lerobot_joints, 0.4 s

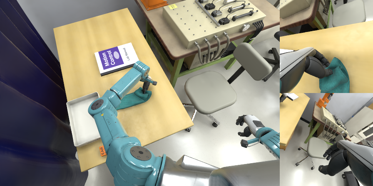R joints 32 32 -43 139 16 -101 48, 400 -132 888, 0 0 -100, 99 17 0, 31, tips 15 24 124, 21 70 125, 4 70 125. L joints 46 48 -44 79 56 -76 16, 496 373 768, -45 1 -89, -89 3 45, 7, tips 15 -35 125, 21 -58 126, 4 -56 126. Torso joints 284. Base. Camera 76 216 1616, 41 19 -89, 35 -93 -3
{"right_j1.pos": 31.6, "right_j2.pos": 32.4, "right_j3.pos": -43.4, "right_j4.pos": 138.7, "right_j5.pos": 16.4, "right_j6.pos": -100.9, "right_j7.pos": 47.5, "right_grip.pos": 33, "right_thumb_x.pos": 15.2, "right_thumb_y.pos": 23.7, "right_thumb_z.pos": 124.1, "right_index_x.pos": 21.2, "right_index_y.pos": 70.1, "right_index_z.pos": 125.3, "right_middle_x.pos": 3.7, "right_middle_y.pos": 70.1, "right_middle_z.pos": 125.5, "left_j1.pos": 46.3, "left_j2.pos": 48.1, "left_j3.pos": -44.1, "left_j4.pos": 78.6, "left_j5.pos": 55.8, "left_j6.pos": -76.2, "left_j7.pos": 16.4, "left_grip.pos": 7, "left_thumb_x.pos": 15.2, "left_thumb_y.pos": -34.8, "left_thumb_z.pos": 125.0, "left_index_x.pos": 21.1, "left_index_y.pos": -57.5, "left_index_z.pos": 125.6, "left_middle_x.pos": 3.9, "left_middle_y.pos": -56.0, "left_middle_z.pos": 125.9, "t1.pos": 283.6, "forward.pos": 0.0, "left.pos": 0.0, "turn_left.pos": 0.0}

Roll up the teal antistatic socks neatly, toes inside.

{"right_j1.pos": 31.6, "right_j2.pos": 32.3, "right_j3.pos": -43.5, "right_j4.pos": 138.6, "right_j5.pos": 16.4, "right_j6.pos": -100.9, "right_j7.pos": 47.5, "right_grip.pos": 32, "right_thumb_x.pos": 15.4, "right_thumb_y.pos": 23.7, "right_thumb_z.pos": 125.0, "right_index_x.pos": 21.2, "right_index_y.pos": 69.4, "right_index_z.pos": 125.5, "right_middle_x.pos": 3.7, "right_middle_y.pos": 70.1, "right_middle_z.pos": 125.4, "left_j1.pos": 45.7, "left_j2.pos": 48.4, "left_j3.pos": -44.1, "left_j4.pos": 79.0, "left_j5.pos": 55.8, "left_j6.pos": -75.7, "left_j7.pos": 16.5, "left_grip.pos": 0, "left_thumb_x.pos": 15.3, "left_thumb_y.pos": -35.7, "left_thumb_z.pos": 124.5, "left_index_x.pos": 21.2, "left_index_y.pos": -48.4, "left_index_z.pos": 125.1, "left_middle_x.pos": 3.8, "left_middle_y.pos": -47.3, "left_middle_z.pos": 125.3, "t1.pos": 283.4, "forward.pos": 0.1, "left.pos": -0.1, "turn_left.pos": 0.0}
